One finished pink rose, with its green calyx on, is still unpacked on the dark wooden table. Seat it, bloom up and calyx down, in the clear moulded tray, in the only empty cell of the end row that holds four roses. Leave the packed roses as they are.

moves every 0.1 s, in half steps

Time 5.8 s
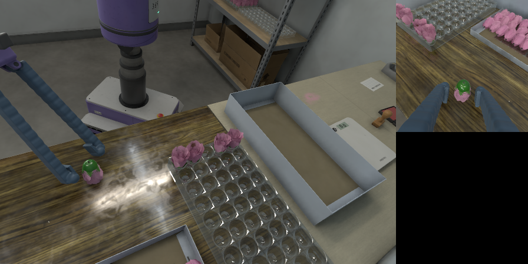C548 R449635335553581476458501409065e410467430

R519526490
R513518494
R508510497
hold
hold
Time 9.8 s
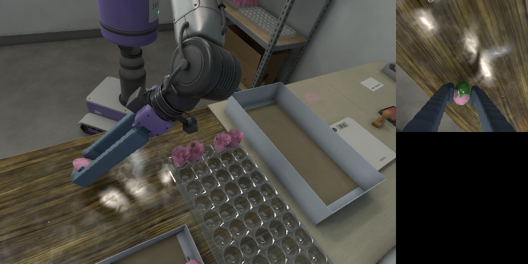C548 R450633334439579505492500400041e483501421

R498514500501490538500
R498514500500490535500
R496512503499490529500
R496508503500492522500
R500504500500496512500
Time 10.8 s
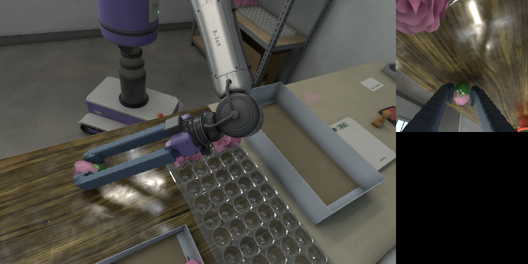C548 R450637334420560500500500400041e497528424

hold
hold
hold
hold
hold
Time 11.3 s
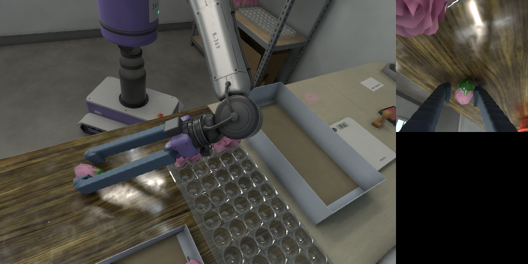C548 R450638334420560500500500400058e497529424

R500496500500500488507
R500496500500500476517
R498490502500502467500
R498494502501502463527
R500494502503500461500
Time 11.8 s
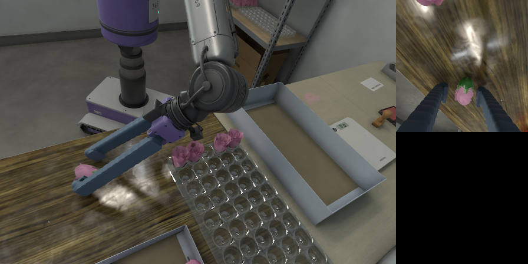C548 R450638334433574500500499400073e489505422

R498490502503500461500
R498490500503502461500
R498492500503502459500
R498492498501502459500
R496492501501502461500
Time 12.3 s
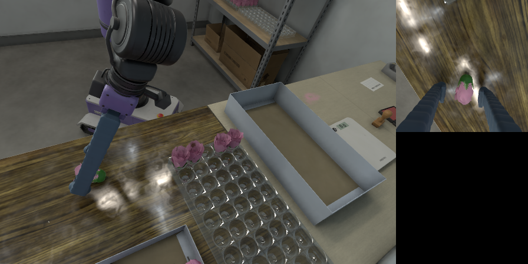C548 R450636334466594500499499400085e470481423

R496494501503500463500
R496494501501500463500
R496492501501500461500
R494492501501500461500
R494496499501500461500
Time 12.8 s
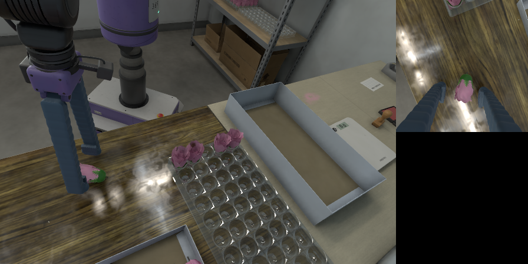C548 R449635334499600499500499400085e448470424

R496496501503500463500
R496496501503500463500
R496498501501500461500
R496498503501500461500
R498498500501500461500
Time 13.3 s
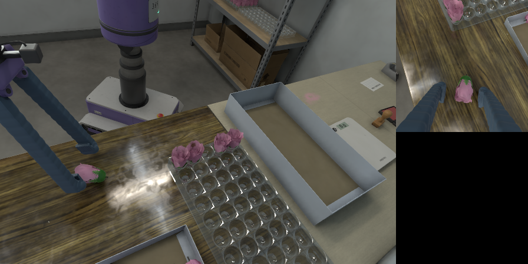C548 R448634334533594500500500400085e427474423

R498500500501500461500
R498498500499502462500
R498500502499502462500
R500502502501500463500
R500500500501500463500
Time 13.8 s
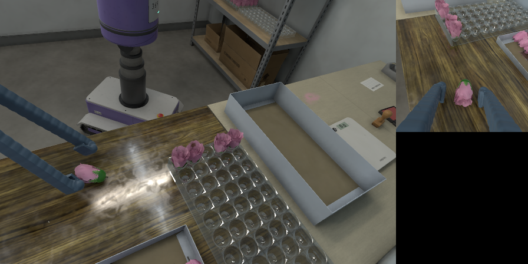C548 R447634334562578500500500400085e407491421

R500500500501500461500
R498502502499500464500
R500504502500502465500
R502500502499502472500
R500500502500500478500
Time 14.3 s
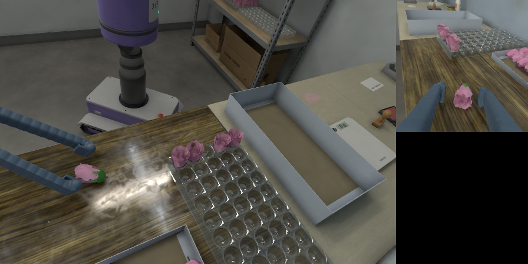C548 R447635333582558500500500400085e394517421

hold
R502502502
hold
hold
hold
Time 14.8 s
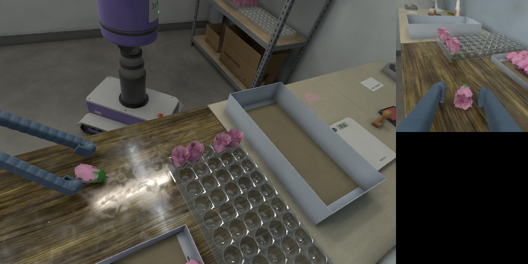C548 R447635334584555500500500400085e392524422

hold
R501508496500504500483
R504516491500506500500
R503512493
hold
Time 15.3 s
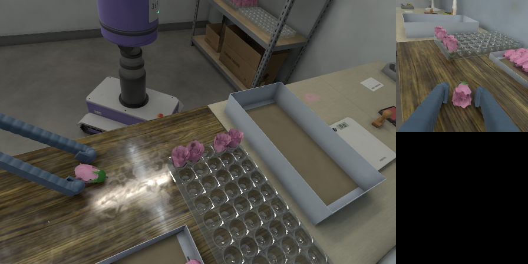C548 R448638332584554498497500400068e392525422

hold
R500498500500500500472
hold
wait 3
R500498500500500500497
hold
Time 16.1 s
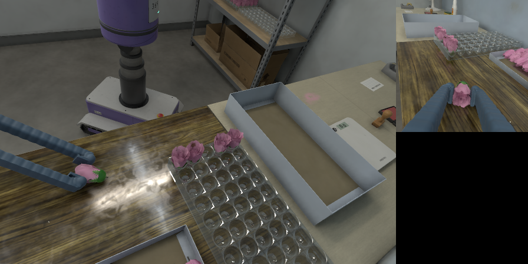C548 R448638332584554498497500400042e392525422

hold
R502478502500496510500
R507456503500492522500
R517442505498490531500
R524446510498488535500
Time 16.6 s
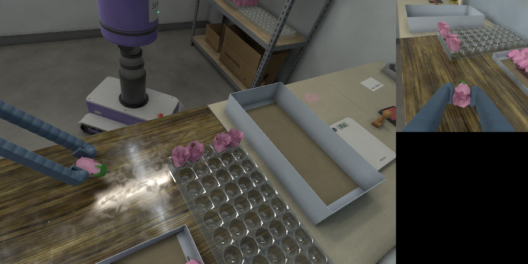C548 R450629333574567501502499400041e398507421

R533444514499486537500
R543444514499486537500
R554448517499486537500
R561452521497486537500
R569456524495486538500
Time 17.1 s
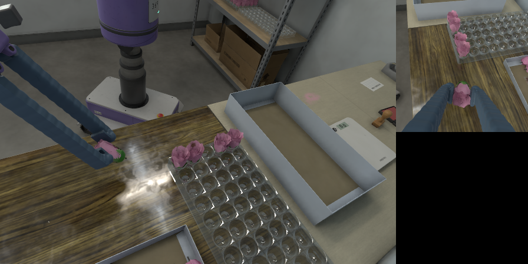C548 R464616338547588506514499401041e423474424

R574460525494486536500
R578466526494486536500
R583468530494486536500
R587470531492488536500
R589476530492488534500
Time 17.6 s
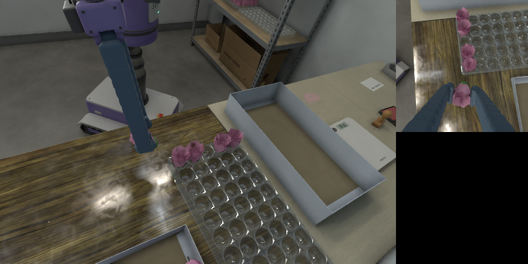C548 R487608345515599504526499404041e455453434

R589480530492486532500
R589484528490486532500
R589488530488488533500
R589492530488488533500
R585498529488488533500
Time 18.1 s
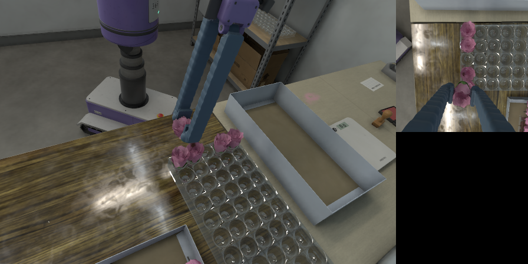C548 R512605352483598493538500408041e488449445

R580502528485488531500
R576504525485488529500
R565504523487488527500
R550508517488490523500
R535508514489494516500
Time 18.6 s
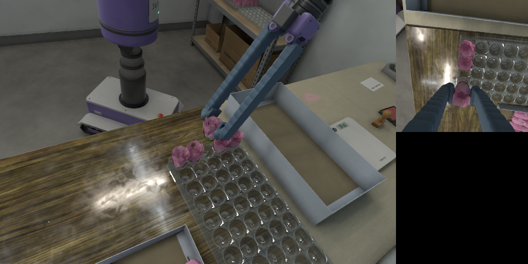C548 R529607358462590480547500412041e515458454

R518502507493496507500
hold
hold
hold
R498524502
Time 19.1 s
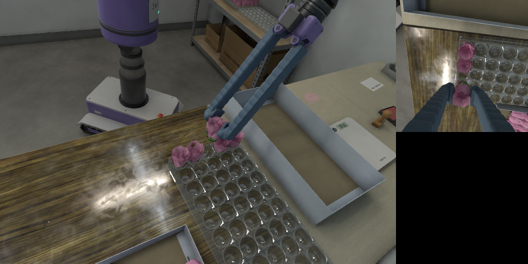C548 R532608358459588477548499412041e519459456

R497548505
R496554503
R498546502
R498536502500500500500
R498532502
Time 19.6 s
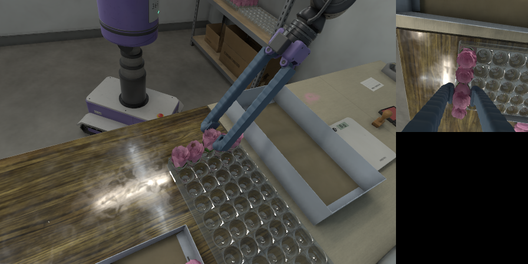C548 R532621359458588477548500412041e521466453

R500530500
R500526500
R498524500
R498520500500500500518
R498510500
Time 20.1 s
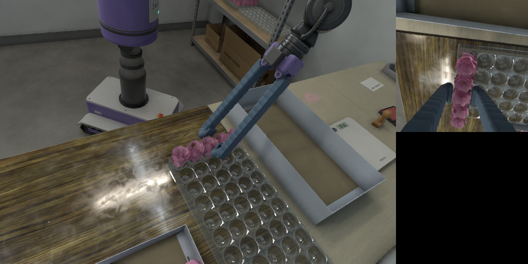C548 R532629359458588478548500412058e522472451

hold
hold
hold
hold
R503470504
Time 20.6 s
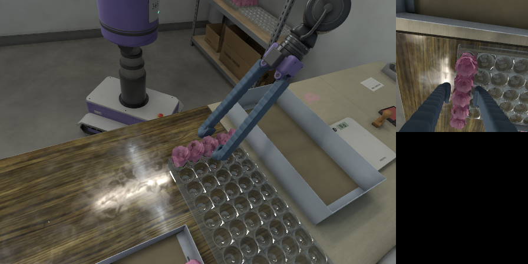C548 R532629359458588478548500412060e523472451

R507442505500500500513
R514424510
R521424512500500500534
R525424516
R526428518500500500512
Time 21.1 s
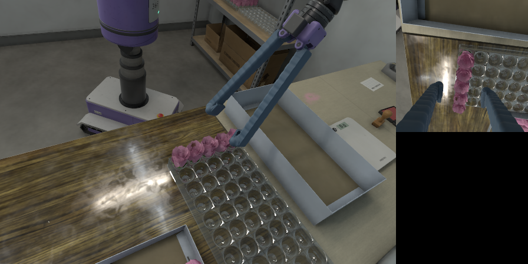C548 R537609362459588477548499412100e522461457

R523442514
R520456511
R511476506
R501490504
hold
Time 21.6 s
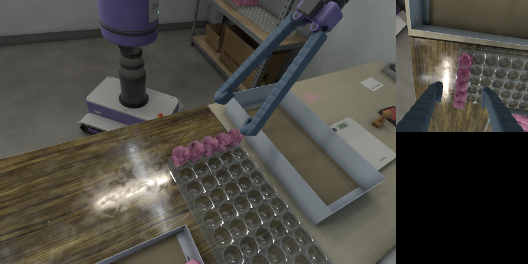C548 R541601364459588477548500412100e523457461

hold
hold
hold
R498498500
hold
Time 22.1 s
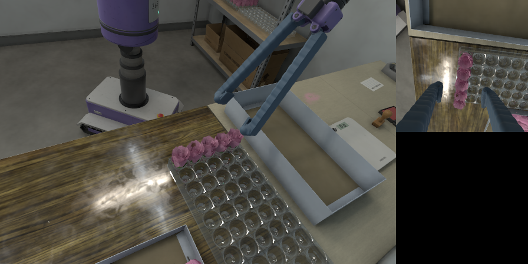C548 R541602364458588477548500412100e523458461

hold
hold
hold
hold
hold
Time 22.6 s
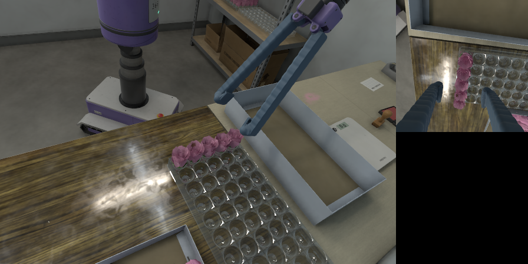C548 R541602364458588477548500412100e523458461

done
